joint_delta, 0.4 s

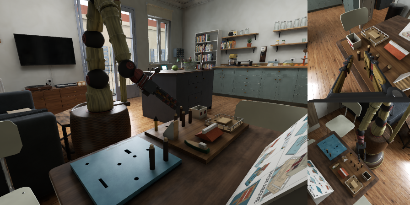R joints -8 2 16 137 100 42 31, 443 241 864, 32 71 -63, 91 -41 0, 38. Torso joints 46. Camera 1006 -272 1062, -79 56 -25, 58 81 -3

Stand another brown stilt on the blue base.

R491512516490527500474500
